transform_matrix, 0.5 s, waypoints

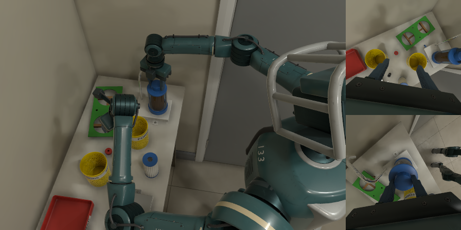R 615 -130 182, 0 0 -100, -99 -13 0, 43. L 570 131 264, 42 -8 -91, -18 -98 0, 74. Base. Camera 89 439 1106, 34 -44 -83, -78 -62 1
right matrix: 0.130 -0.991 -0.002 0.615 -0.991 -0.130 -0.002 -0.130 0.001 0.002 -1.000 0.182; gripper: 0.043
left matrix: 0.891 -0.181 0.417 0.570 -0.162 -0.984 -0.079 0.131 0.424 0.003 -0.905 0.264; gripper: 0.074
base: 0.000 0.000 0.000

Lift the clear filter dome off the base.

right matrix: 0.945 -0.328 -0.011 0.615 -0.328 -0.945 -0.001 -0.131 -0.010 0.004 -1.000 0.186; gripper: 0.033
left matrix: 0.891 -0.181 0.417 0.570 -0.162 -0.984 -0.079 0.131 0.424 0.003 -0.906 0.264
